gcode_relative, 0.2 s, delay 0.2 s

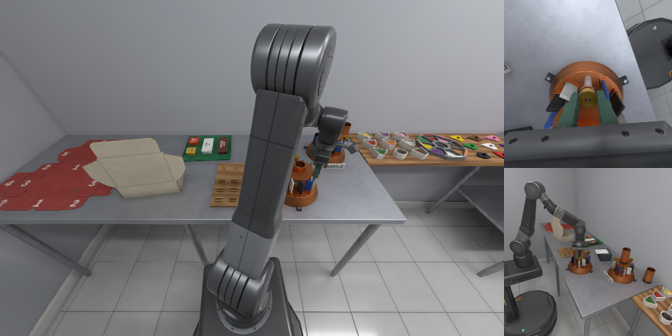R 416 -319 142, -1 1 -100, -88 48 1, 26. Base. Head -6 42. Camera -86 -9 646, 74 -7 -67, -10 -99 0

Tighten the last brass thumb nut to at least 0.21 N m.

G91 G1 X-0.7 Y0.0 Z-0.1 A-0.2 B0.0 C-25.1 S23.6
